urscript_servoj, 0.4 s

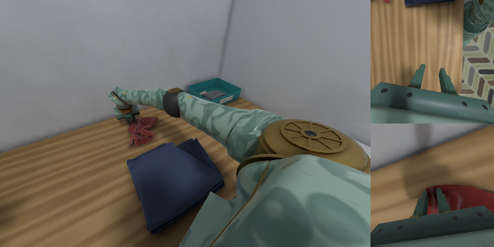R joints 93 19 -89 35 -131 77 25, 749 -300 796, 32 -16 -93, -44 -90 0, 22. L joints 103 48 -64 102 -122 133 -114, 490 208 1033, -6 -25 -97, -82 56 -9, 35. Torso joints 222. Base. Head -52 42. Camera 169 -65 1261, 46 -58 -67, -79 -62 0
servoj([1.6160, 0.3374, -1.5559, 0.6133, -2.2804, 1.3418, 0.4362]) # right
rq_move(205) # right
servoj([1.7970, 0.8379, -1.1170, 1.7850, -2.1291, 2.3138, -1.9976]) # left
rq_move(173) # left
set_torso([0.222])
set_base([0.000, 0.000, 0.0000])
set_head([-0.9058, 0.7338])

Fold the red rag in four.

servoj([1.6124, 0.3248, -1.5590, 0.5893, -2.2798, 1.3442, 0.4304]) # right
rq_move(217) # right
servoj([1.7983, 0.8359, -1.1182, 1.7826, -2.1298, 2.3145, -1.9981]) # left
rq_move(172) # left
set_base([0.000, 0.000, 0.0001])
